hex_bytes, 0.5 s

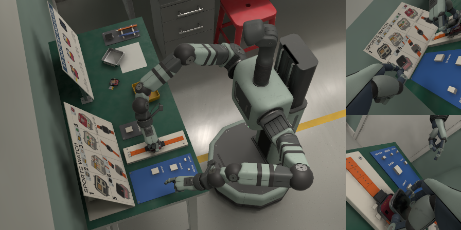R -178 1604 824, 0 100 -1, 31 -1 -95, 26, tips 13 13 91, 13 66 91, 5 37 53, -9 36 47. L -71 1547 601, -30 95 1, 95 30 -6, 0, tips 28 -65 79, 24 -92 102, 5 -34 53, -9 -32 49. Base. Camera 1647, -5 85 52, 100 6 0

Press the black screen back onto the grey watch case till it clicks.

8127CC855800800800D9C8008008008008008008008008008008008007FB8007FD800800800FFF800800800800800800800800800800800800800800800
